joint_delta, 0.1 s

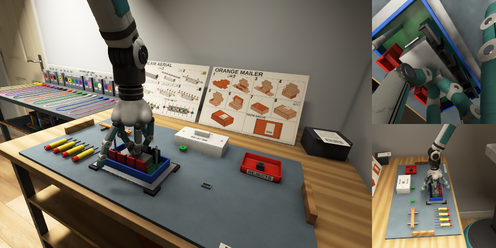R joints 2 40 109 -1 32 100, 559 -20 70, -1 -1 -100, -19 -98 2, 4, tips 0 -10 146, 94 -31 144, 5 8 146, -6 8 146, -91 -29 145. Torso joints 796. Base. Camera 166 -254 338, 90 21 -38, 25 -97 5

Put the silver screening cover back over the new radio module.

R499511495499494502509t500524483i505498496m487481484r513479483l500500500 B500500500
